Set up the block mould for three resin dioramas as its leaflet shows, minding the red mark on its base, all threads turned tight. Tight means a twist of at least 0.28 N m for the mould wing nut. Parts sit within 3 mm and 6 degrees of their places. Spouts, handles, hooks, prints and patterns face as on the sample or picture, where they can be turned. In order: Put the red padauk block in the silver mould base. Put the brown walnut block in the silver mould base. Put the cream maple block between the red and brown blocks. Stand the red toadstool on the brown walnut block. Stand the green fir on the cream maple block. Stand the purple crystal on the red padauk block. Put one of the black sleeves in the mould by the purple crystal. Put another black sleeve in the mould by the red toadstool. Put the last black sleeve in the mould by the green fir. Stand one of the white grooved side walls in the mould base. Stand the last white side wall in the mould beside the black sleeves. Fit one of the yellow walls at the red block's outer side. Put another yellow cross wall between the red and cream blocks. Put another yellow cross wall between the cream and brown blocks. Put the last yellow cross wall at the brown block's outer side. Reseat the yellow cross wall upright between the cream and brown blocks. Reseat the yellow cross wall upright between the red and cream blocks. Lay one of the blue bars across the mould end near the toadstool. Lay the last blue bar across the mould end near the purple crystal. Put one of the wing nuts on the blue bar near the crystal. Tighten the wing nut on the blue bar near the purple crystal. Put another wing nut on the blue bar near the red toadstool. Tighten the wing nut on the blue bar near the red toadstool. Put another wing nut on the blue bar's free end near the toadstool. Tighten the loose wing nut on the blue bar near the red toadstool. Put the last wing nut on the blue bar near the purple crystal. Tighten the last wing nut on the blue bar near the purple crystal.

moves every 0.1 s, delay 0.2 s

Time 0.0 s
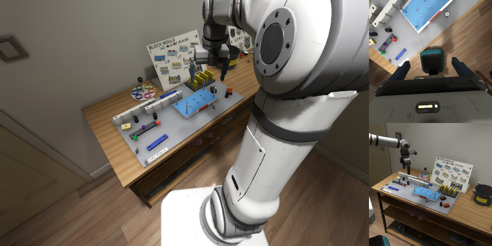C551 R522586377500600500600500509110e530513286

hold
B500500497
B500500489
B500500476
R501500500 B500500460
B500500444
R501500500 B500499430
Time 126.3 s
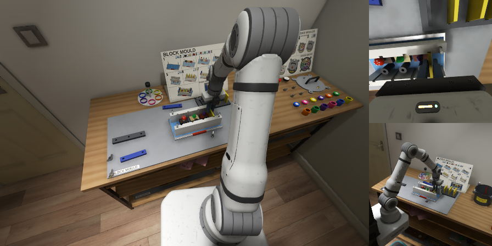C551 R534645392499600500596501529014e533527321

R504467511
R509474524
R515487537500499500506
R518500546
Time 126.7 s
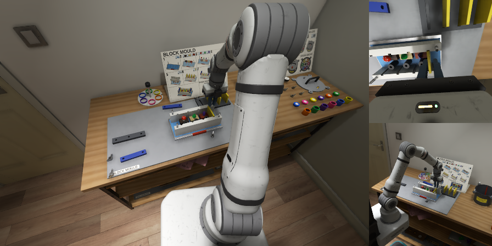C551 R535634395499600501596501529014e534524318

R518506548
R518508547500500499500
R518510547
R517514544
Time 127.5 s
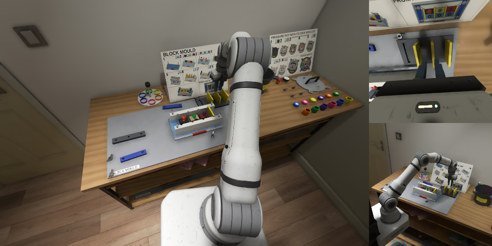C551 R550641431500600499595500530020e541549345

hold
hold
hold
hold
R500500500
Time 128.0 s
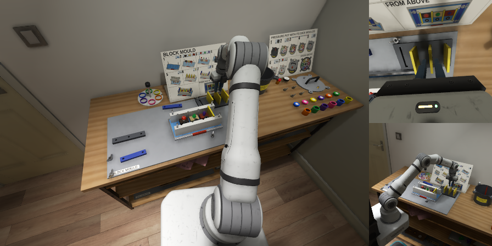C551 R550643432500600500595500530020e541551347

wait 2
R501506500
R501513500
R501517500
R500516500
R500509500
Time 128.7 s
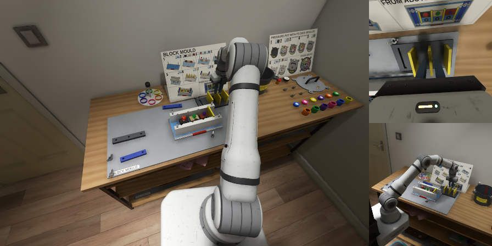C551 R550647433500600500595500530020e541552347

R500503500
hold
R500500500500500500480
R500500500
hold
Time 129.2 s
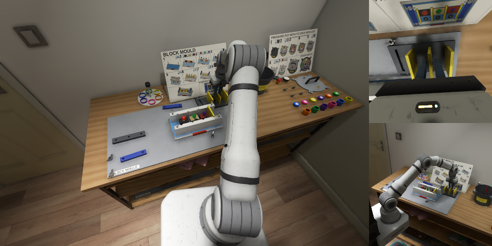C551 R550650433500600500595500530019e542553349

hold
hold
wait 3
R500492500
R499482499
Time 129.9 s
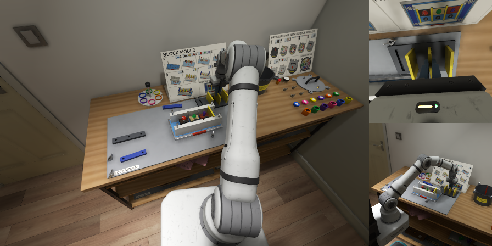C551 R550650433500600500595500530007e542553349

R497468496
R494459491
R489456483
R484458475
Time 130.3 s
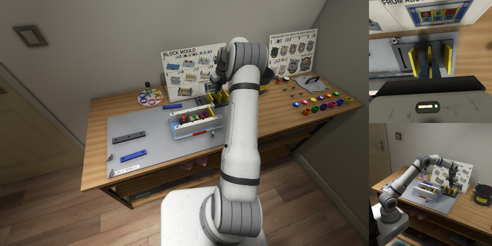C551 R550643432500600500595500530007e541550346

R480460470
R478463466
R475473462
R472485459
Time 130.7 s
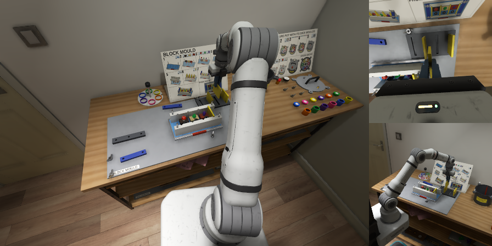C551 R543624421500600501595500530007e536534331

R471498456
R471506455
R471511456
R473513460
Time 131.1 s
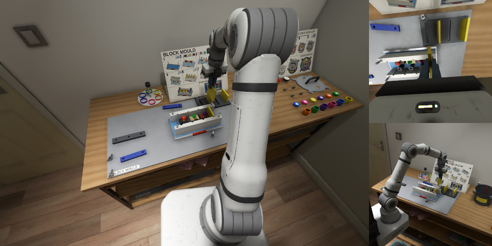C551 R531619403500600501595500530007e531524316

R480515470
R488515481
R495512491
R498508497
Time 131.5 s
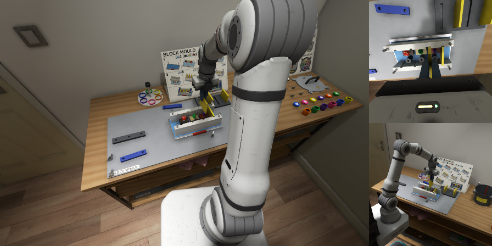C551 R522624390500600500595500530007e529520309

R499505499
R500503500
hold
hold
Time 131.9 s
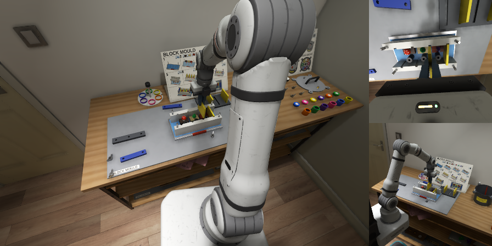C551 R520629387500600500595500530007e528520309

hold
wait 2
R500494498501501500500
R501487496
R502480494502500501500
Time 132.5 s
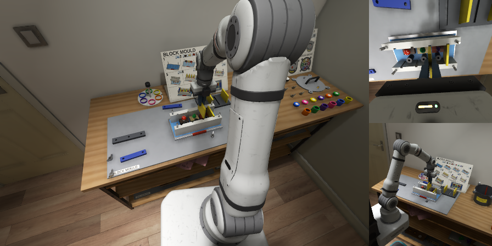C551 R520629387500600500595500530007e528520309

R502478494503500501500
R502476493503500501500
R502476493502500500500
R502476494502500500500
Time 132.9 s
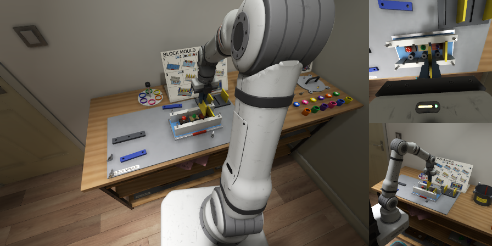C551 R521620385499600504596500529007e529517301

R502477494503500501500
R502479494
R502482495502500500500
R501488497
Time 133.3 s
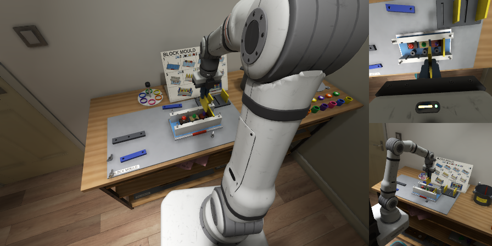C551 R521610382498600508596500529007e530514292

R500493498501500500500
R500496499
hold
R501498500
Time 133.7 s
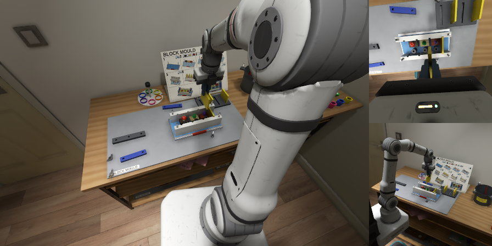C551 R522606381498600509596499529007e530513289

hold
hold
hold
hold
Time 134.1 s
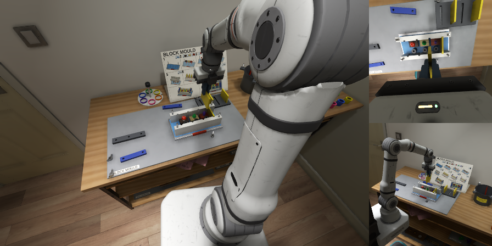C551 R522605381498600509596499529007e530513289

R500500499
R501500497501500501500
R501501497
R501502498
R500504500
R500505500
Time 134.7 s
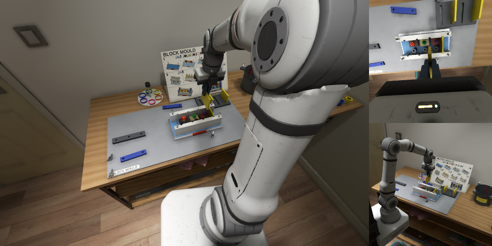C551 R522606380497599510596500529007e530513288

hold
hold
R500500500
hold
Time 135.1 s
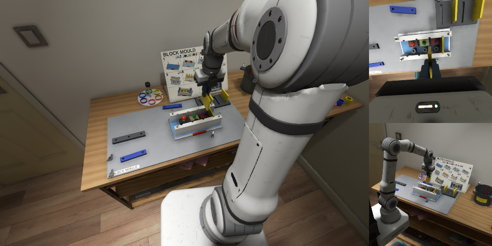C551 R522607380497599510596500529007e530513289

hold
R500505500
R500511499
R500518500
R500522500
R500522500
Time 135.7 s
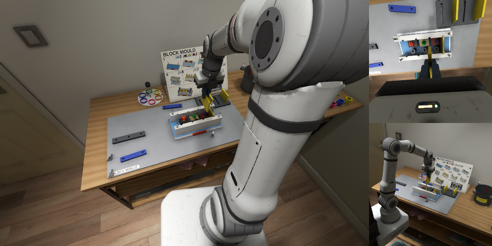C551 R522611380497599510596500529007e530514290

R500519500
R500513499
R500509499
R500504500
